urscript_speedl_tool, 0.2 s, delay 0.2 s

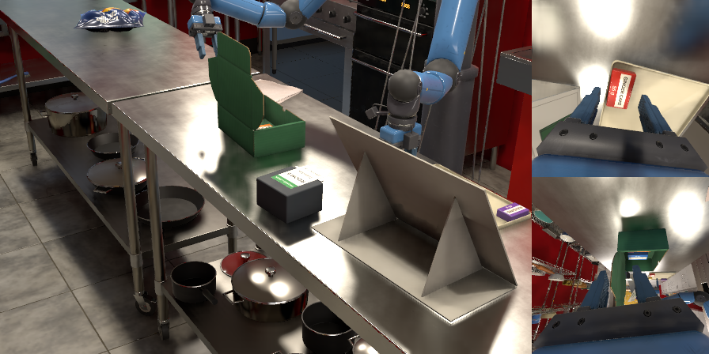R -171 634 2129, 20 69 -69, 89 17 43, 43. L 322 770 1580, 0 100 1, 82 -1 57, 67. Base. Camera 1801, 0 44 90, 100 0 0

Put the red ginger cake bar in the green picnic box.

speedl(in_tool([0.000, 0.000, 0.000, 0.00, 0.00, 0.00]), a=5) # right
rq_move(138) # right
speedl(in_tool([0.000, -0.002, 0.043, 0.00, 0.00, 0.00]), a=5) # left
rq_move(73) # left
set_base([0.000, 0.000, 0.00])
